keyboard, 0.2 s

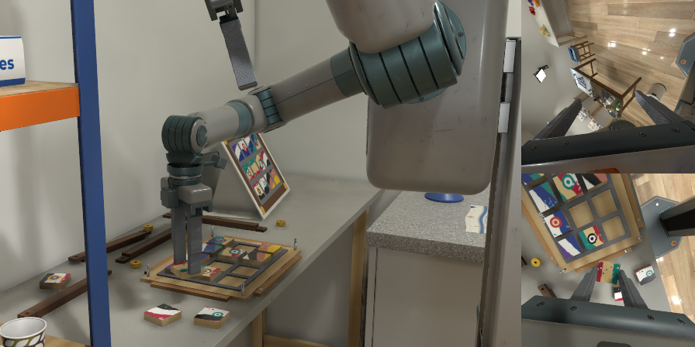R -143 464 1189, 0 100 0, 57 0 -82, 49. L -31 20 774, 23 64 -74, 20 71 67, 128. Base. Camera 539, 0 23 97, 100 -1 0

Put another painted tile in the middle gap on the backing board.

R> d9 w23 e24 x10 L> w1
